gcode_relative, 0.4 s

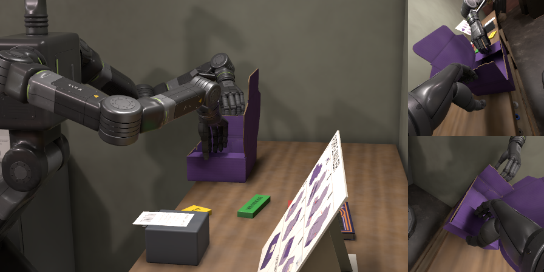R 473 51 933, 1 2 -100, 7 100 2, 60, tips 15 9 124, 21 84 125, 4 85 125, -13 85 121, -26 83 111. L 498 313 973, 8 -26 -96, -28 92 -27, 60, tips 15 -9 124, 21 -84 125, 4 -84 125, -12 -85 122, -28 -87 109. Base. Camera 729 -1749 1398, -14 96 -22, 99 14 -2

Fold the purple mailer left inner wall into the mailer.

T1 G91 G1 X0.4 Y-0.1 Z-0.2 A0.0 B0.0 C0.0 S64.2
T2 G91 G1 X-3.7 Y-17.5 Z-2.1 A-1.7 B-0.4 C-14.5 S60.3
